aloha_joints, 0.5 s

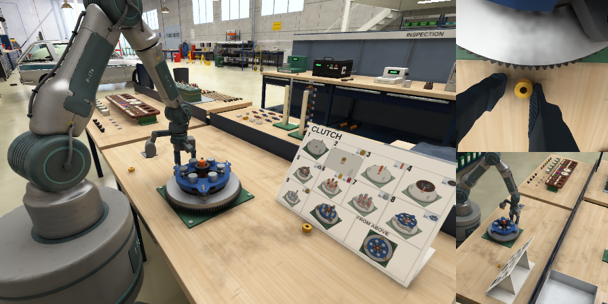R joints -41 30 125 4 27 -56, 345 282 13, -5 0 -100, -100 -6 5, 39. Torso joints 129. Base. Camera 269 -588 494, 28 86 -42, 95 -31 -1
[-0.712, 0.529, 2.184, 0.074, 0.470, -0.986, 0.43, 0.129, 0.000, 0.000, 0.000]

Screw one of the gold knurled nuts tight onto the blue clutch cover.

[-0.712, 0.530, 2.182, 0.074, 0.472, -0.986, 0.00, 0.129, 0.000, 0.000, 0.000]
